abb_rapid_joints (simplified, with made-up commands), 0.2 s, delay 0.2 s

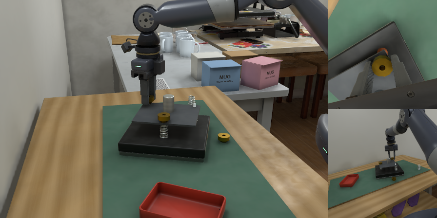R joints -9 58 39 0 82 23, 678 99 111, 0 0 -100, -23 -97 0, 32. Torso joints 535. Base. Camera 465 999 444, 17 -91 -37, -98 -18 0
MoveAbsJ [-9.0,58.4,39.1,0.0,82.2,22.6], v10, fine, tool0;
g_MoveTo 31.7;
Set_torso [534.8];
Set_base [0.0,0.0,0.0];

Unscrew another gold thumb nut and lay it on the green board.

MoveAbsJ [-9.2,58.9,38.4,-0.5,82.9,-29.3], v20, fine, tool0;
g_MoveTo 0.0;
Set_base [0.0,0.1,0.0];
